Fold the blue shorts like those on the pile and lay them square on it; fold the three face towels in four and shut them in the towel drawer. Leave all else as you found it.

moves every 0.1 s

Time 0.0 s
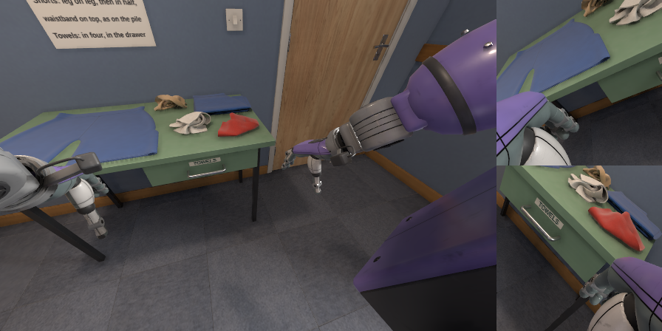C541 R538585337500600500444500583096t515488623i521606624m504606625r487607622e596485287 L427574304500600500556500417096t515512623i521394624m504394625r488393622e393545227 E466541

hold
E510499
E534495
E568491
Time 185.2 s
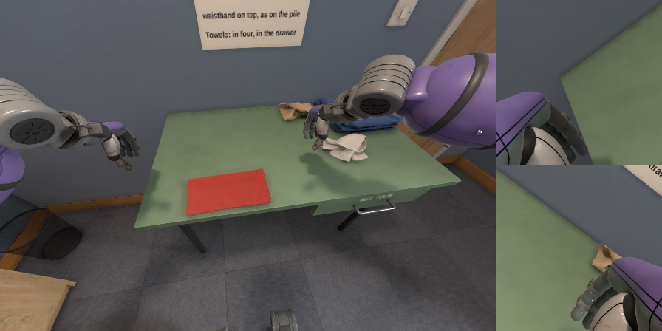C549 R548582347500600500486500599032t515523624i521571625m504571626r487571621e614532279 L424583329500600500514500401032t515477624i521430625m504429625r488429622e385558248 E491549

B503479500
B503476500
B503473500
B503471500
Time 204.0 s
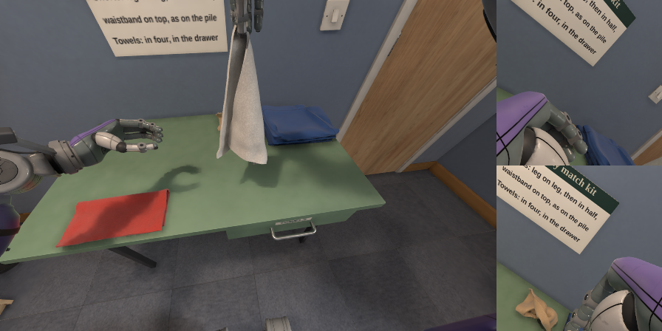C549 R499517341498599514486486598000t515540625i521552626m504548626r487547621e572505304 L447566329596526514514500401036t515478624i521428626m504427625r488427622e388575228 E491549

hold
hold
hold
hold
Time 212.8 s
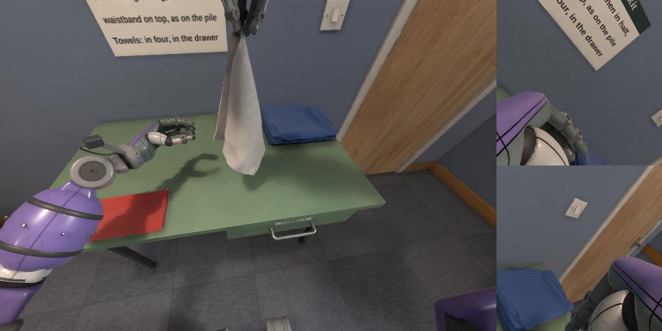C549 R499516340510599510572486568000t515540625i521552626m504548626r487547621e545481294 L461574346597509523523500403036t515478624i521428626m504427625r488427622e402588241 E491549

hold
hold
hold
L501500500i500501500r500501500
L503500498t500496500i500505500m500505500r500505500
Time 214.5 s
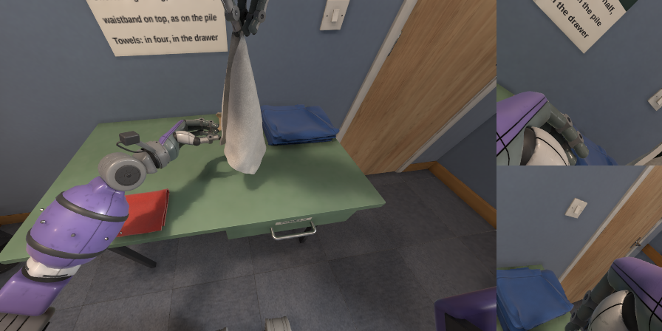C549 R499516340511599510572486568000t515540625i521552626m504548626r487547621e545481294 L480573345596516523523500403025t515473624i521433625m504433625r488432622e409592246 E491549

L509501502
L505500501
hold
hold
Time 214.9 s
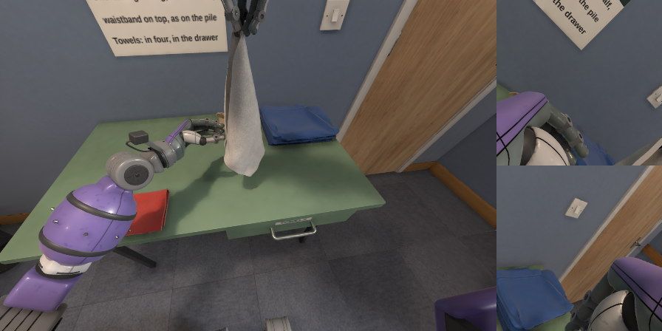C549 R499516340510599510572486568000t515540625i521552626m504548626r487547621e545481294 L482574345596517523523500403026t515474624i521433625m504433625r488432622e411593247 E491549

hold
hold
hold
hold
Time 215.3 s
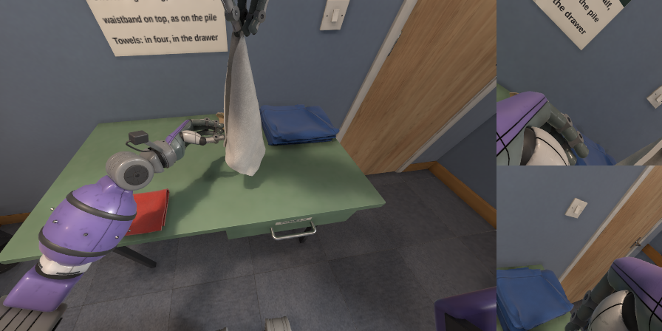C549 R499516340510599510572486568000t515540625i521552626m504548626r487547621e545481294 L482574345596517523523500403026t515474624i521433625m504433625r488432622e411593247 E491549

hold
hold
hold
hold
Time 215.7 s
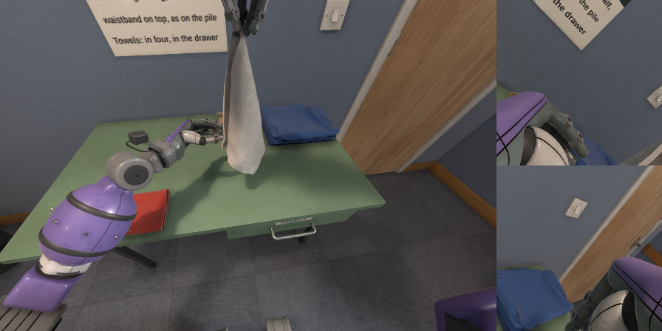C549 R499516340510599510572486568000t515540625i521552626m504548626r487547621e545481294 L482574345596517523523500403026t515474624i521433625m504433625r488432622e411593247 E491549

hold
hold
hold
hold
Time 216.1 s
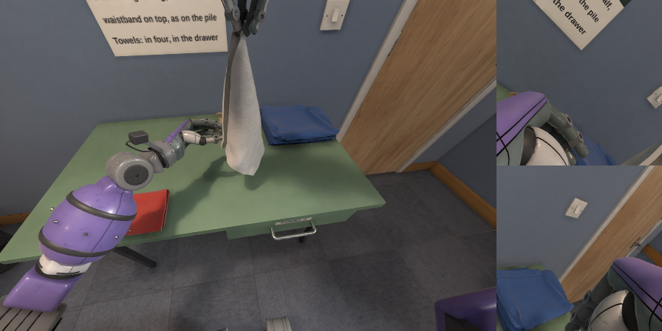C549 R499516340510599510572486568000t515540625i521552626m504548626r487547621e545481294 L482574345596517523523500403026t515474624i521433625m504433625r488432622e411593247 E491549

hold
hold
hold
hold
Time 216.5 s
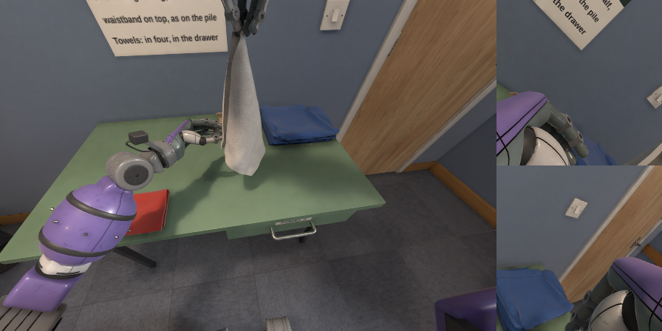C549 R499516340510599510572486568000t515540625i521552626m504548626r487547621e545481294 L482574345596517523523500403026t515474624i521433625m504433625r488432622e411593247 E491549

L495500498t500505500i500495500m500495500r500495500
L490500497t500509500i500491500m500490500r500491500
R500500500 L486500495500500499500m500491500
L482501494
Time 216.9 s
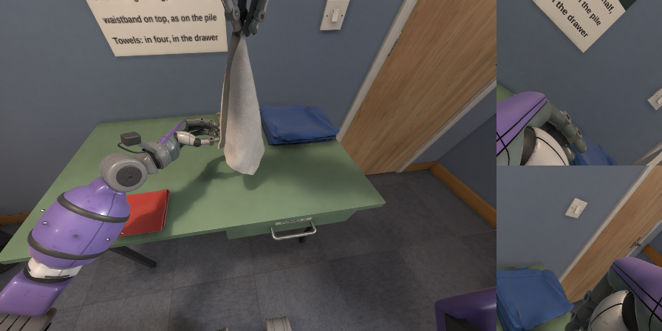C549 R499516340510599510572486568000t515540625i521552626m504548626r487547621e545481294 L479573344596516523523500403040t515481624i521425625m504425625r488425622e408592245 E491549

L480501494500501498500
L480500494
L484500495500500499500
L489500496e490493493
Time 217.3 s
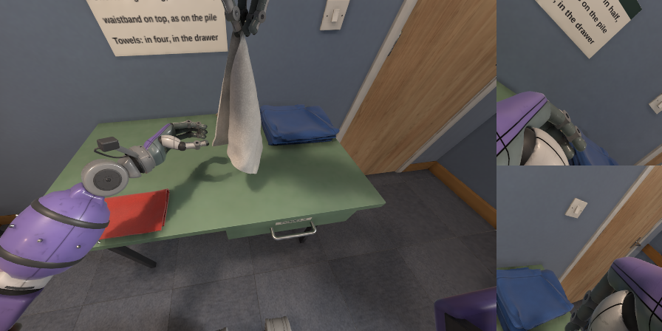C549 R499516341510599510572486568000t515540625i521552626m504548626r487547621e546481294 L471574341596514522523500403044t515483624i521424625m504423625r488423622e401588240 E491549

L494500498e494495496
Le498499499
hold
hold
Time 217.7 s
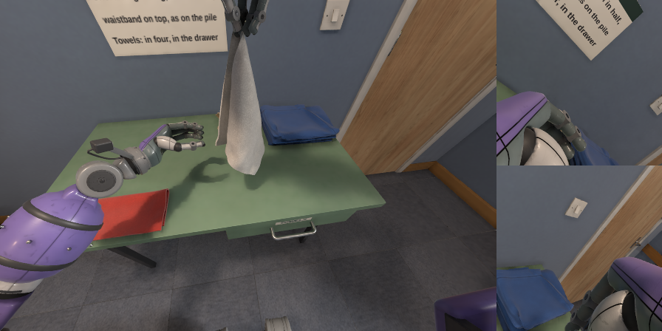C549 R499516341510599509572486568000t515540625i521552626m504548626r487547621e545481294 L469574341596514522523500403044t515483624i521424625m504423625r488423622e400586239 E491549

hold
hold
hold
hold
